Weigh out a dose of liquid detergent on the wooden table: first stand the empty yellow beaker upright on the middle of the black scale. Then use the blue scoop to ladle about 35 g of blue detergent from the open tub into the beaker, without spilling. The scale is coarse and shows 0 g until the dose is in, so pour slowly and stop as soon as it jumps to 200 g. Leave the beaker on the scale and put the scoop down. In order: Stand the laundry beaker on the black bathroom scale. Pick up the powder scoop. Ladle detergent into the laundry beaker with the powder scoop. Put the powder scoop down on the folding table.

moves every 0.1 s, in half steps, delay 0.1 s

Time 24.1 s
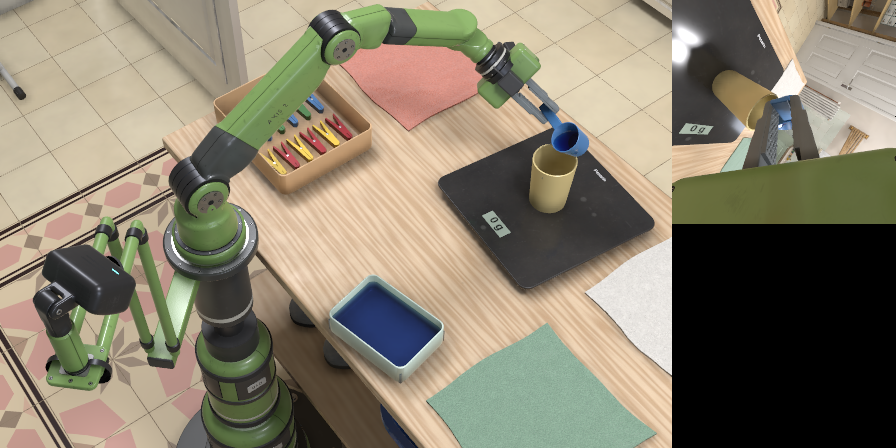C551 R588835573573559466568431526017

R500500500506500487500
R500498500504500487500
R499500497504500487500
R498500499505500485500
R498502499507500485500
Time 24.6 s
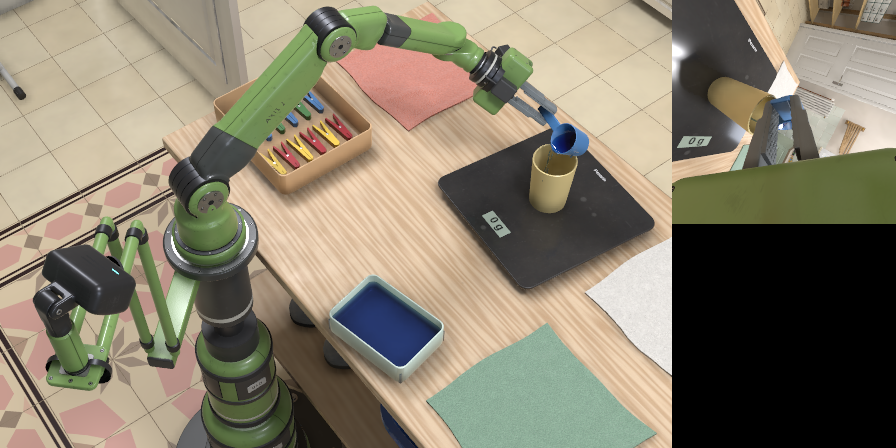C551 R588835572579552468560423523017

R498500499507500485500
R496500499504500487500
R496500499504500487500
R498500499504500487500
R498500499507500485500
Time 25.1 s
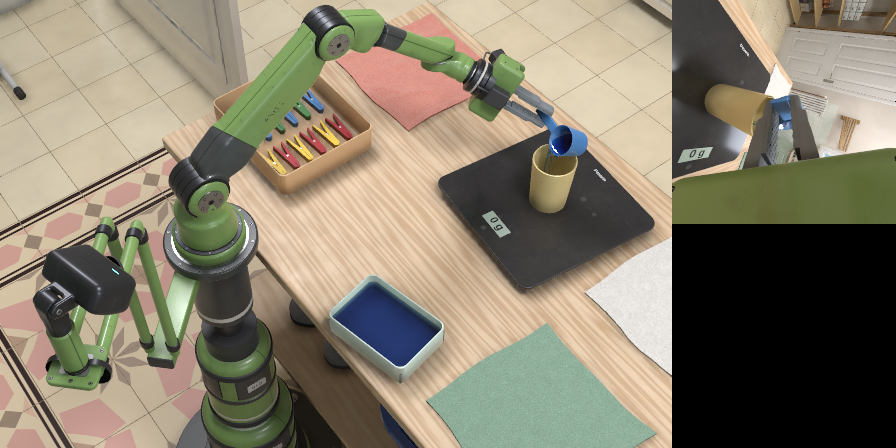C551 R587835572586542471548415519017

R498502499507502485500
R498502499506500487500
R496502499504500487500
R496502499504500487500
R496502499505500485500
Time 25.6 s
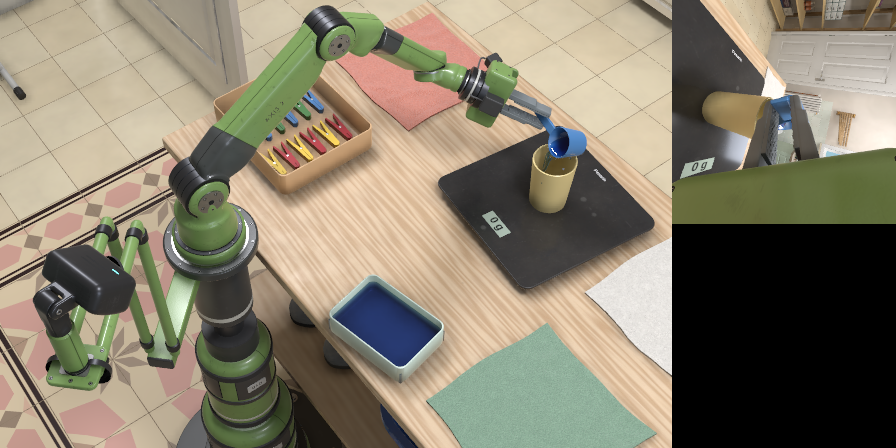C551 R587836572590533473538408514017

R499502497505500485500
R498502499506500487500
R498502499506500487500
R498502499504500489500
R498502499503500490500
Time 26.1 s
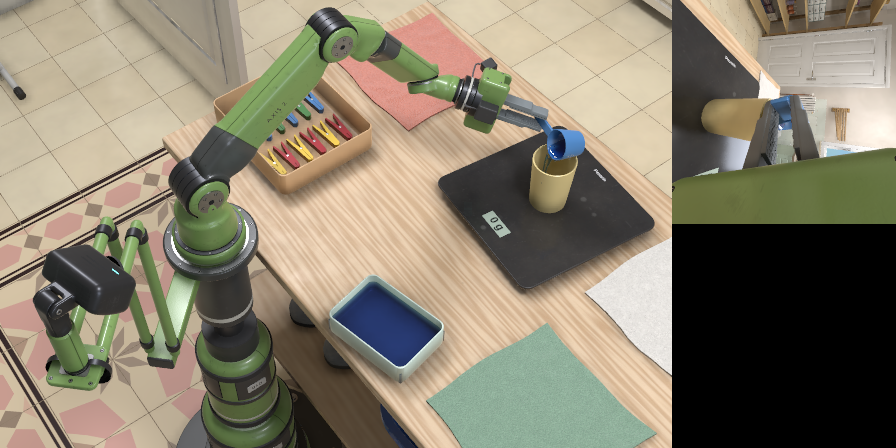C551 R586836572594523474526404510017

hold
hold
hold
hold
R500500500501500496500
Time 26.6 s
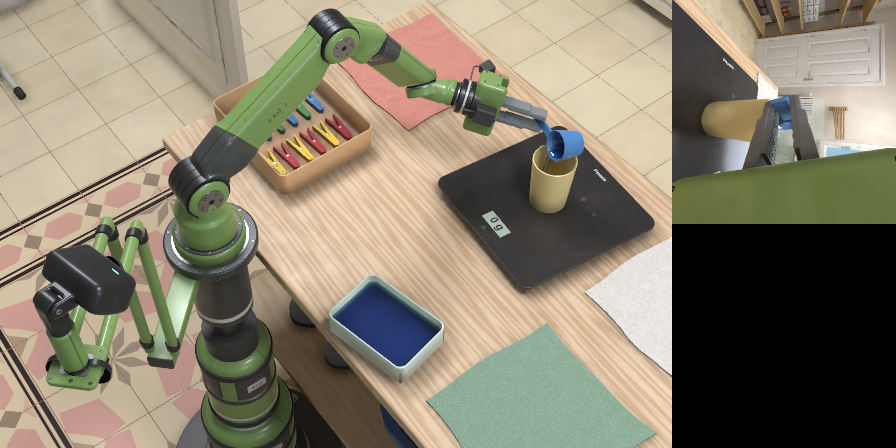C551 R586836572594520474523403509017

R498500499502500492500
R498502499503500490500
R498502499506500489500
R498502499506500489500
R496500499504500487500
